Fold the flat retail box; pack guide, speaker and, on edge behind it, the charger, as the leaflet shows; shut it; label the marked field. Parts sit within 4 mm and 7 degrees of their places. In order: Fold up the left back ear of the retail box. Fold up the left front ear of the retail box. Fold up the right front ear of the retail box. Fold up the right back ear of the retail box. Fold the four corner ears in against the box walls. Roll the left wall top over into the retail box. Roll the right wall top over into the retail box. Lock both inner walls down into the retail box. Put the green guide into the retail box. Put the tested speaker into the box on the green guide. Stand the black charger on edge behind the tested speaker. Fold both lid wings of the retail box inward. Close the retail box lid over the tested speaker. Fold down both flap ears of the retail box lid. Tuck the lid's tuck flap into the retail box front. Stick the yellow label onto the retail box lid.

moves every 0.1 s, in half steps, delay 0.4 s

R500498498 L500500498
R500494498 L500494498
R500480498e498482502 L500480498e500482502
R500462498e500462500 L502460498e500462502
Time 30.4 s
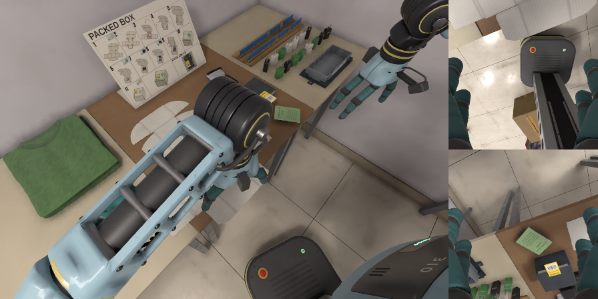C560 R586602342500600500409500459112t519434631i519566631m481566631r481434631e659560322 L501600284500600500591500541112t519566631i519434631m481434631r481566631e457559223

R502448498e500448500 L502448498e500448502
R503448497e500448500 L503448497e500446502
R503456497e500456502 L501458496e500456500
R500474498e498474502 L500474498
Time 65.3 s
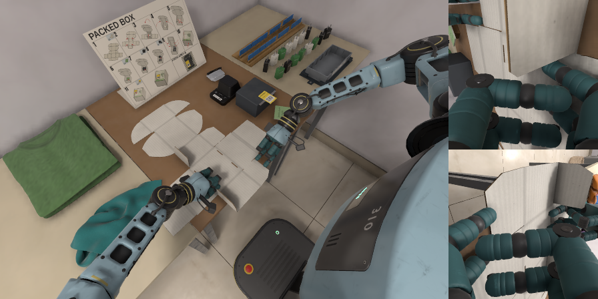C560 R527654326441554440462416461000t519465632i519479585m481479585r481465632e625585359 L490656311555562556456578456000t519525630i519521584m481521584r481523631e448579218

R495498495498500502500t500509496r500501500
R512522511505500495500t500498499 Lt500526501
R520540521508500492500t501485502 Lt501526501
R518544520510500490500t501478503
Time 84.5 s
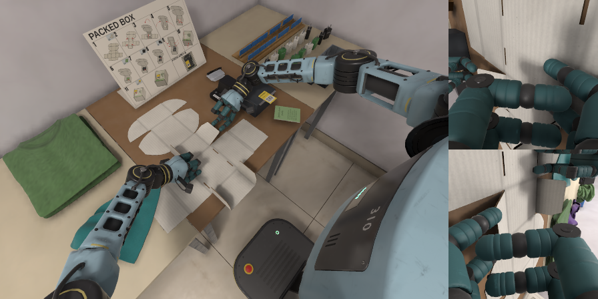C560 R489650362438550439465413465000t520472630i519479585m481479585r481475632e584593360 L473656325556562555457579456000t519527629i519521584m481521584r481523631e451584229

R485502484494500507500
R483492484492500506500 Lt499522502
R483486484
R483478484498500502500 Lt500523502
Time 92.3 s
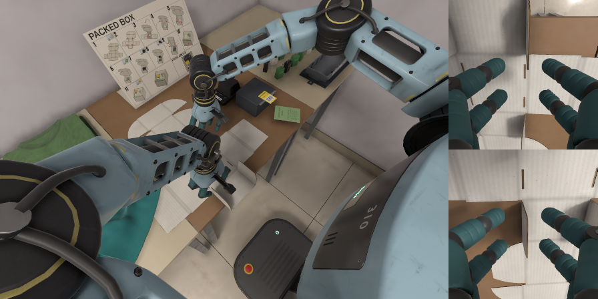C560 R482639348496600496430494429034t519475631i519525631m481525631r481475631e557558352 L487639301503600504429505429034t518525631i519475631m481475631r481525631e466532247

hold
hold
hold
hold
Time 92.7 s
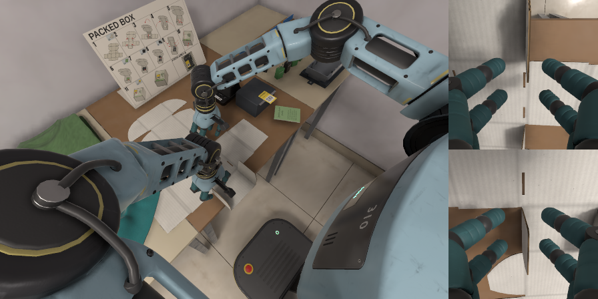C560 R482648348496600496430494429034t519475631i519525631m481525631r481475631e555563351 L487648301503600503429505429034t518525631i519475631m481475631r481525631e467536251

hold
hold
Lt500487501i500506502
Lt500487500i500514496
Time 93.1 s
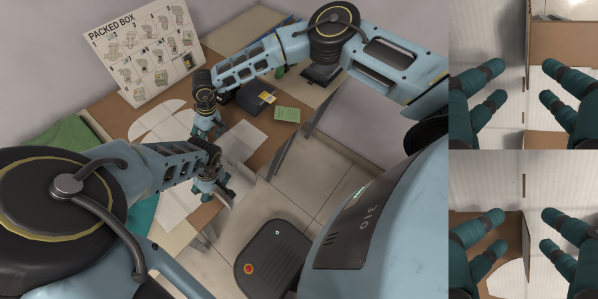C560 R483649347496600496430494429034t519475631i519525631m481525631r481475631e555563351 L487649301503600504430505429034t518525631i519475631m481475631r481525631e467536252

Lt500485499i500514496
Lt500490498i500514495
Lt500494499i500513494
Li500512495
Li500512494
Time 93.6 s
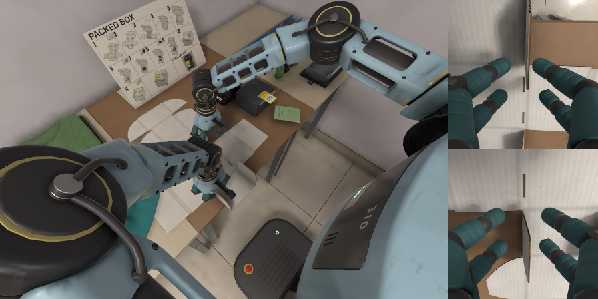C560 R483649347496600496430494429034t519475631i519525631m481525631r481475631e555563351 L487649301503600504430505429011t518513632i519485629m481475631r481525631e467536252

Lt500497499i500512493
Lt501494498i500512493
Lt501492497i500512493
Lt501490495i500512492
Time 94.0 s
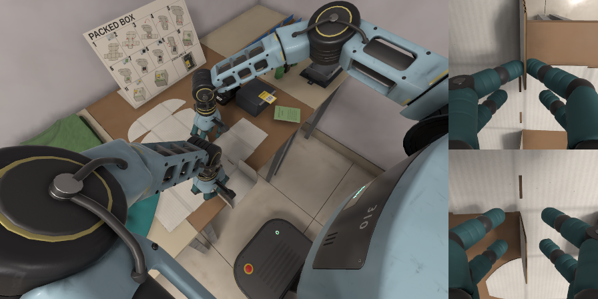C560 R483649347496600496430494429034t519475631i519525631m481525631r481475631e555563351 L487649301503600504430505429000t518509631i519495626m481475631r481525631e467536252

Lt500488494
hold
Rm500496500r500504500
Rm500490499r500509500
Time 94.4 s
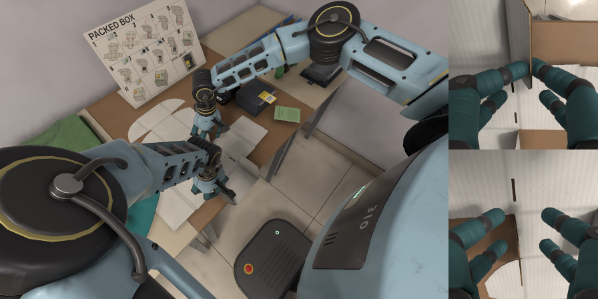C560 R483649347496600496430494429034t519475631i519525631m481525631r481475631e555563351 L487649301503600504430505429000t519509631i519497625m481475631r481525631e467536252

Rm500487497r500513497 Lt499498500
Rm500487496r500513497 Lt498496499
Rm500488496r500512496 Lt498495499
Rm500489497r500511497 Lt499491496
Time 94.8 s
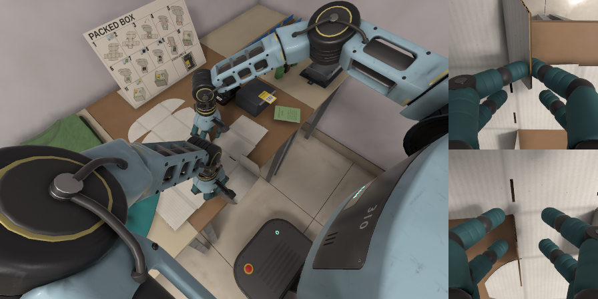C560 R483649347496600496430494429034t519475631i519525631m481522631r481478631e555563351 L487649301503600504430505429000t519508631i519497624m481475631r481525631e467536252

Rm500490497r500510497 Lt500488495
Rm500490497r500510497 Lt501485493
Rm500490496r500511496
hold
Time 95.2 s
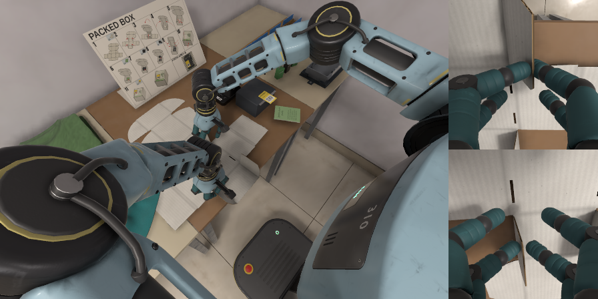C560 R483649347496600496430494429034t519475631i519525631m481508627r481492628e555563351 L487649301503600503430505429000t517510632i519499623m481475631r481525631e467536252

Rm500490495 Lt501496498
Lt501495497
Lt501493496
Lt500489494
L502500498t500486493
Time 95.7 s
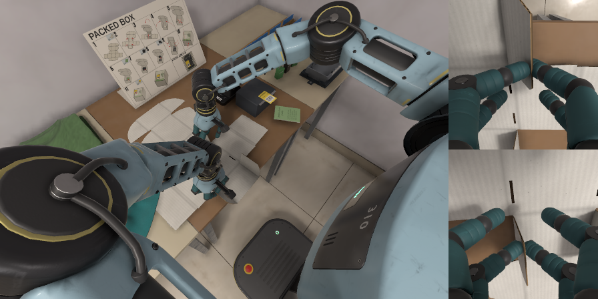C560 R483649347496600496430494429034t519475631i519525631m481507628r481493628e555563351 L487649301503600503430505429000t518509632i519498623m481475631r481525631e467536252

R502504498 L503504503t499484492
R502508498 L505510505
R508508494 L502510511
R513504487 L493504515
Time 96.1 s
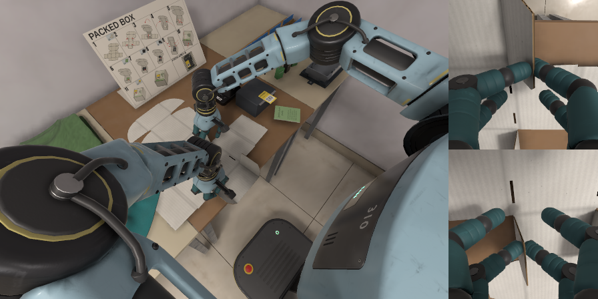C560 R483649347496600496430494429034t519475631i519525631m481507628r481493628e555563351 L487649301503600504430505429000t519510631i519500623m481475631r481525631e467536252

R520502482 L485496519
R526500477 L478496524t500496500
R526496475 L478496524t501494499
R527496473 L477498521t501491499
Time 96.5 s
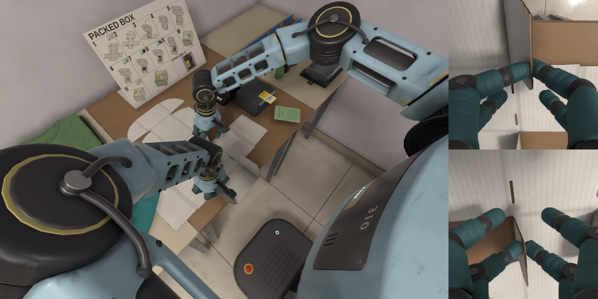C560 R483650347496600496430494429034t519475631i519525631m481507628r481494628e556563352 L488651301503600503430505429000t518509631i519499622m481475631r481525631e467538253

R525498473 L477500521t500486496
R524502475 L479502520t499482492
R517502481 L486502515t498481490
L492502508
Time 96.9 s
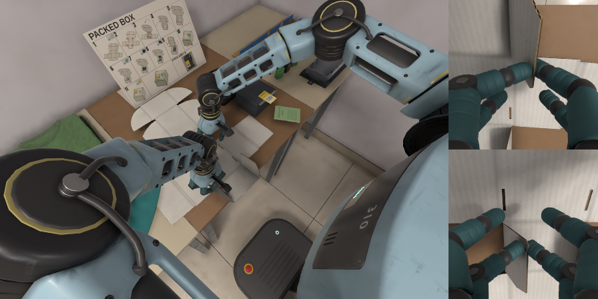C560 R487650344496600496430495429034t519475631i519525631m481508629r481493628e558560353 L484650306504600503430505429000t519511633i519502621m481475631r481525631e466540253

hold
Lt499495496
Lt499493494
Lt498491494
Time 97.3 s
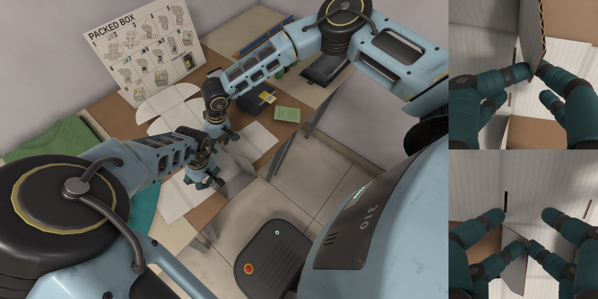C560 R490650340496600497430495429034t519475631i519525631m481508629r481493628e560559354 L481650309504600503430504429000t519510633i519499622m481475631r481525631e465542253

Lt498485491
R503500497500500500500 Lt499480490
R508500494500508500500 L502500502502508498500t500479490
R513500489500518500500 L502504509502518498500
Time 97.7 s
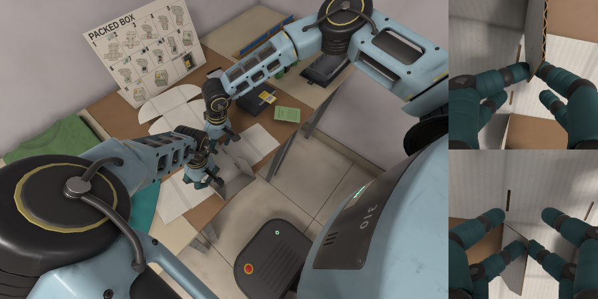C560 R490650340496600496430495429034t519475631i519525631m481508629r481493628e560559354 L480650309503600503430505429000t519513632i519500622m481475631r481525631e465543253

R518500486500526500500 L502508511502526500500e488528499
R522502482500528500500 L501510513500528500500e484538498
R530506478500520500500 L498512516500522500500e482544498
R534510475 L494516519e484550500
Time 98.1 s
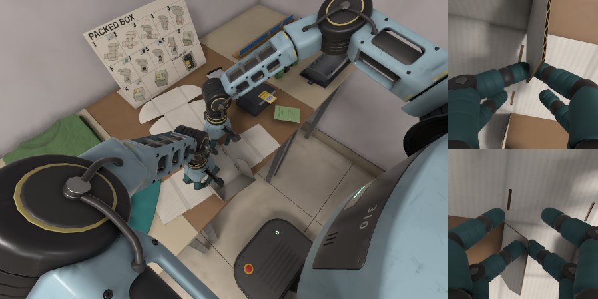C560 R491650340496600496429495430034t519475631i519525631m481508629r481493628e560559354 L480650309503600503429505430000t518511630i519499622m481475631r481525631e465543253

R539518474 L491520523e489546504
R540528476 L491522523
R537532482 L494522519
R529534488 L496522516e499530506
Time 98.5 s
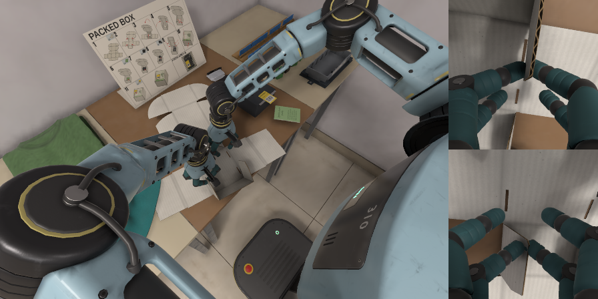C560 R495650337495600498419495442034t519475631i519525631m481509629r481494628e562556355 L480652312504600502418505443000t518508630i519496624m481475631r481525631e462550253

R520532492e491502494 L497520512e495530503
R512528494e481490485 L496518507e494528499
R507520495e479484483 L497514503
R505512497e486492489 L498510500
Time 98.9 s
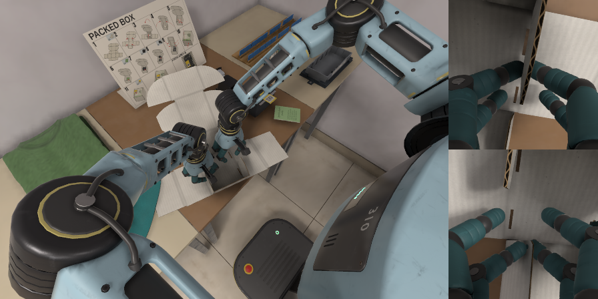C560 R500653333495600498418495443034t519475631i519525631m481510629r481496626e563556356 L479656315504600502418505443000t518507629i519494625m481475631r481525631e462555254

hold
L500502498502500500500
hold
R500502500
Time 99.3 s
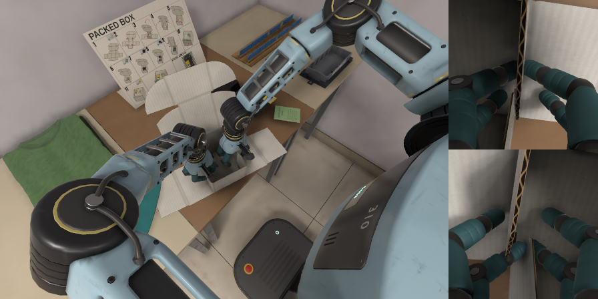C560 R503658331495600497418495442034t519475631i519525631m481510629r481496627e560554354 L478659317504600502418505443000t518505629i519493626m481475631r481525631e461560255

hold
hold
L504500499507508504500e495504495
L507496497514516509500e489500485
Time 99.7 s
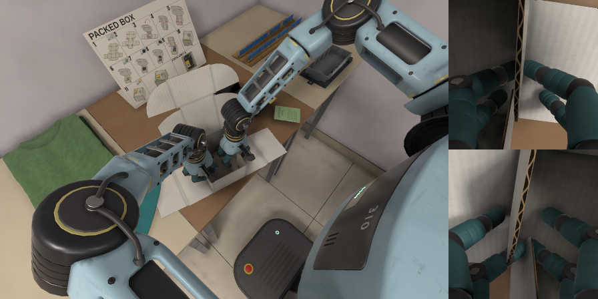C560 R503659331495600497418495442034t519475631i519525631m481510629r481496627e560554353 L478659317504600503418505443000t518505629i519493626m481475631r481525631e461560255

L509492496520522513500e483500476
L509490496522524513500e481502473
L509492496516518510500e486500478
Le492502488
